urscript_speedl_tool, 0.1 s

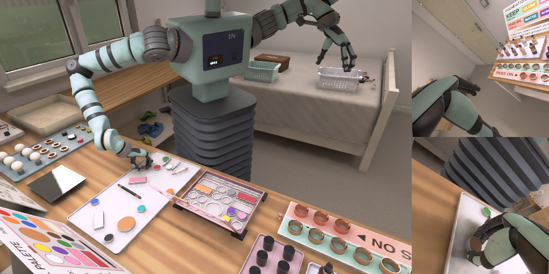R -286 625 772, 0 100 1, 89 0 46, 21, tips 13 23 104, 20 57 105, 5 56 105. L 387 232 763, 0 100 0, -52 0 85, 81, tips 13 10 103, 18 -89 104, 3 -90 105. Base. Camera 642, -2 53 84, 100 4 0

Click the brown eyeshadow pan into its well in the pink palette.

speedl(in_tool([-0.012, 0.016, -0.045, 0.00, 0.00, 0.00]), a=5) # right
rq_move(235) # right
set_thumb([0.000, 0.000, 0.000]) # right
set_index([0.000, 0.000, 0.000]) # right
set_middle([0.000, 0.000, 0.000]) # right
speedl(in_tool([0.000, 0.000, 0.000, 0.00, 0.00, 0.00]), a=5) # left
rq_move(0) # left
set_thumb([0.000, 0.000, 0.000]) # left
set_index([0.000, 0.000, 0.000]) # left
set_middle([0.000, 0.000, 0.000]) # left
set_base([0.000, 0.000, 0.00])
